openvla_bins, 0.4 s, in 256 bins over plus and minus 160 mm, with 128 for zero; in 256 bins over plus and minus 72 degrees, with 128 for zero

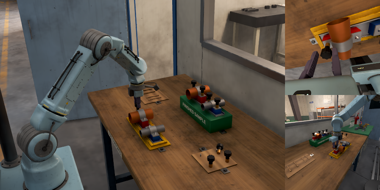R -19 49 1549, 6 91 41, 30 38 -88, 37. Base. Camera 774, -6 -91 -41

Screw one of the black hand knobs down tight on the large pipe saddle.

129 128 129 127 120 124 132 128 128 128
